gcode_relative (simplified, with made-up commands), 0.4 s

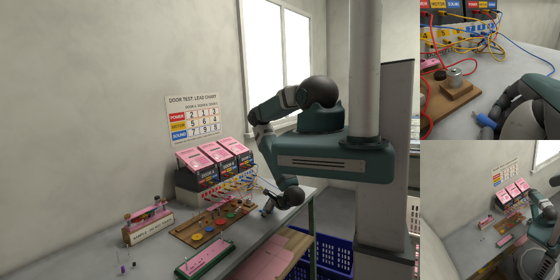R 321 -148 -4, 62 15 -77, 23 -97 0, 5, tips 18 32 104, 19 61 106, 6 43 71. Camera -76 733 527, 58 -79 -18, -81 -57 -10

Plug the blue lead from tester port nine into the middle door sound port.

G91 G1 X2.7 Y5.5 Z0.2 A0.1 B-0.1 C1.2 S0.0
M100 (thumb) 0.4 2.6 0.3
M100 (index) 0.0 -2.9 0.2
M100 (middle) 0.1 0.1 -4.6
